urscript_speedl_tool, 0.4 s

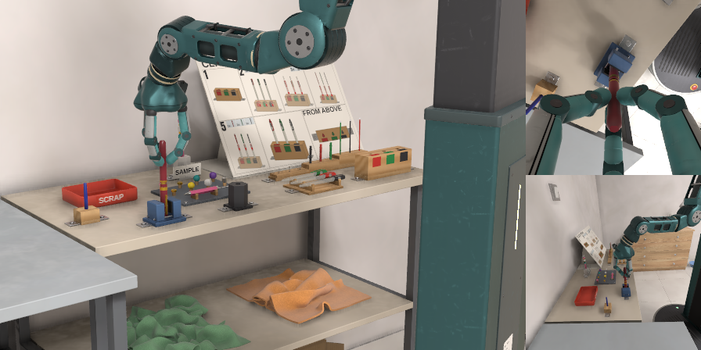R -191 376 1628, 0 100 0, 64 0 -77, 8, tips 0 -12 152, 11 6 152, -11 6 152. Base. Camera 504, 0 24 97, 100 0 0

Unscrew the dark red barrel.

speedl(in_tool([0.001, 0.001, -0.001, 0.00, 0.00, 0.24]), a=5)
rq_move(231)
set_thumb([0.000, -0.034, 0.011])
set_index([0.033, 0.024, 0.019])
set_middle([-0.038, 0.024, 0.017])
set_base([0.000, 0.000, 0.000])
